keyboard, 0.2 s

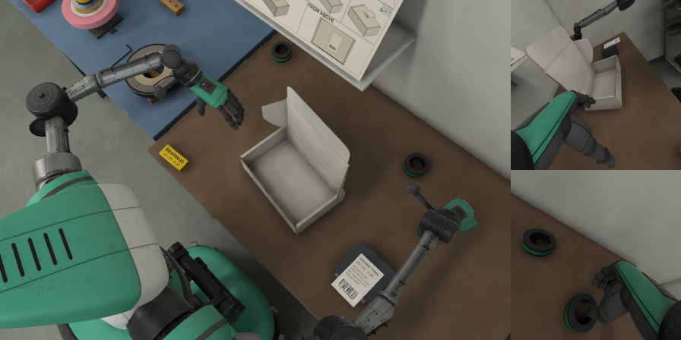R 385 1120 287, 0 100 0, 86 0 52, 36, tips 15 21 124, 21 72 126, 4 72 125, -13 73 121, -28 75 110. L -217 1039 577, 2 99 -17, -90 9 43, 96, tips 15 13 123, 21 -105 124, 4 -107 126, -13 -107 122, -28 -104 102. Base. Camera 1183, -10 92 37, 99 11 0

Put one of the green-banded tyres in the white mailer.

R> d1 f1 x1 thumb 0 2 0 index 0 -1 0 middle 0 -2 0 ring 0 -1 0 little 0 -1 0
